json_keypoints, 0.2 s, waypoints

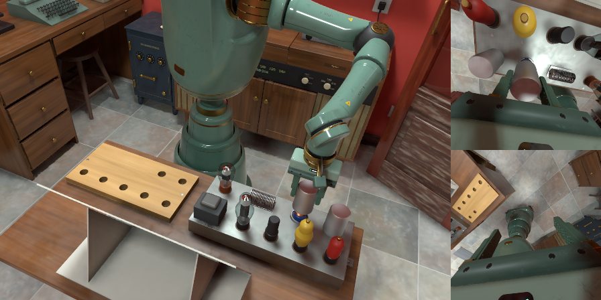R 398 -185 463, 0 0 -100, 0 -100 0, 110. L 199 617 117, 0 0 -100, 45 -89 0, 51. Base. Camera 761 914 768, -51 -55 -66, -76 65 6
{"right": {"points": [398.0, -184.9, 583.4, 397.9, -120.0, 463.4, 397.9, -250.0, 463.4]}, "left": {"points": [199.5, 617.6, 237.5, 215.4, 585.2, 117.6, 183.5, 648.9, 117.3]}, "base": [0.0, 0.0, 0.000]}

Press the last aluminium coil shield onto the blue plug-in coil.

{"right": {"points": [398.0, -185.2, 583.4, 397.9, -120.2, 463.4, 397.9, -250.2, 463.4]}, "left": {"points": [199.5, 616.9, 234.4, 213.4, 589.3, 114.5, 186.1, 644.0, 114.3]}}
